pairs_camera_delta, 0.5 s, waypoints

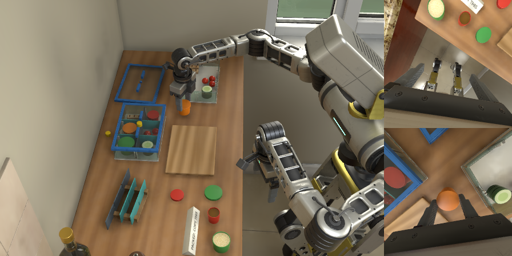R -31 -95 1819, 2 69 72, 50 -63 59, 52. L 212 161 1416, 2 69 72, -26 -69 68, 110. Base. Camera 1305, -2 -69 -72

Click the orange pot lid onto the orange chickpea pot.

R: position x=+9 y=-101 z=+19 grip=-14 | L: position x=+0 y=+0 z=+0 rotation rx=+0.0 ry=+0.0 rz=+0.1 | base forward=+0 left=+0 turn_left=+0.0
